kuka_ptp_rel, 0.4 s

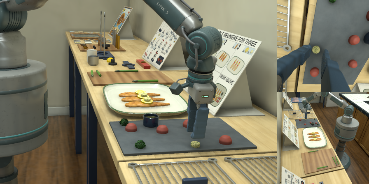R joints 44 60 69 9 57 -41, 535 -439 54, 2 16 -99, 13 98 16, 33. Torso joints 261. Base. Camera 62 -1434 430, 29 93 -25, 96 -29 3

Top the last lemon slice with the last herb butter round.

PTP_REL {A1 0.21, A2 1.34, A3 -1.01, A4 0.02, A5 -0.31, A6 -0.26}
